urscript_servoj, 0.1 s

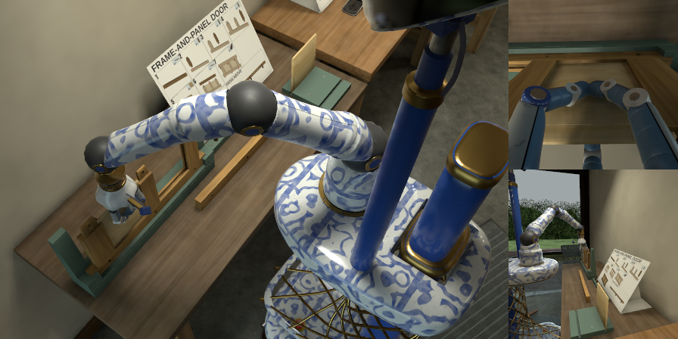R joints -61 45 -24 82 15 54 -26, 481 375 182, 7 0 -100, 47 88 4, 11, tips 0 -12 144, 6 -1 144, -19 9 147. Torso joints 579. Base. Camera -137 661 1242, 35 -45 -82, -79 -62 0
servoj([-1.0717, 0.7772, -0.4117, 1.4243, 0.2601, 0.9394, -0.4555])
rq_move(236)
set_thumb([0.000, -0.012, 0.144])
set_index([0.006, -0.001, 0.144])
set_middle([-0.019, 0.009, 0.147])
set_torso([0.579])
set_base([0.000, 0.000, 0.0000])

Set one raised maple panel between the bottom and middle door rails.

servoj([-1.0707, 0.7797, -0.4113, 1.4214, 0.2605, 0.9409, -0.4552])
rq_move(232)
set_thumb([0.000, -0.014, 0.144])
set_index([0.008, 0.000, 0.144])
set_middle([-0.021, 0.010, 0.147])
set_base([0.000, 0.000, -0.0002])
